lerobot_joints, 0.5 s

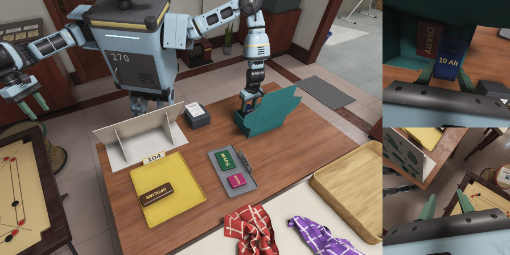R joints 93 31 -59 84 85 -100 -41, 540 -158 385, 12 26 -96, 99 0 13, 50. L joints 36 124 -95 114 108 -23 15, 45 628 130, 0 1 -100, 61 -79 -1, 55. Torso joints 509. Base. Camera 976 546 916, -66 -17 -73, -24 97 -2
{"right_j1.pos": 92.8, "right_j2.pos": 31.2, "right_j3.pos": -59.0, "right_j4.pos": 83.8, "right_j5.pos": 85.1, "right_j6.pos": -100.2, "right_j7.pos": -40.7, "right_grip.pos": 45, "left_j1.pos": 35.8, "left_j2.pos": 124.1, "left_j3.pos": -95.1, "left_j4.pos": 114.4, "left_j5.pos": 107.7, "left_j6.pos": -23.3, "left_j7.pos": 14.7, "left_grip.pos": 50, "t1.pos": 509.4, "forward.pos": 0.0, "left.pos": 0.0, "turn_left.pos": 0.0}

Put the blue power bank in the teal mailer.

{"right_j1.pos": 92.7, "right_j2.pos": 31.2, "right_j3.pos": -59.0, "right_j4.pos": 83.7, "right_j5.pos": 85.1, "right_j6.pos": -100.2, "right_j7.pos": -40.8, "right_grip.pos": 45, "left_j1.pos": 48.9, "left_j2.pos": 124.1, "left_j3.pos": -105.4, "left_j4.pos": 101.4, "left_j5.pos": 119.5, "left_j6.pos": -31.0, "left_j7.pos": -7.2, "left_grip.pos": 42, "t1.pos": 509.3, "forward.pos": -0.1, "left.pos": 0.1, "turn_left.pos": 0.0}
